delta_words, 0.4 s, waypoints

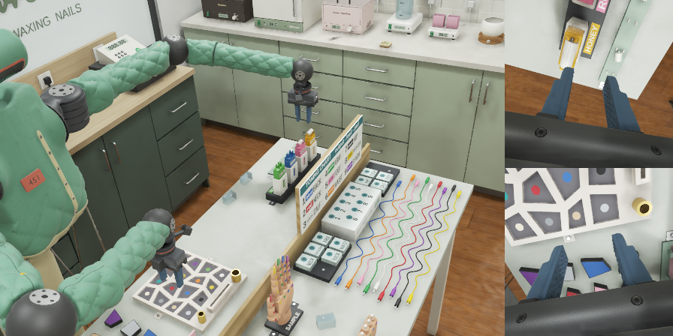R -330 1097 1043, 0 100 0, 86 0 -52, 50. L 116 1042 1818, 0 100 0, -89 0 46, 34. Base. Camera 1246, -5 57 82, 100 9 0

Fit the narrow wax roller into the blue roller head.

R away 1 tipaway 0 L left 44 down 60 away 41 ccw 9 B500500500
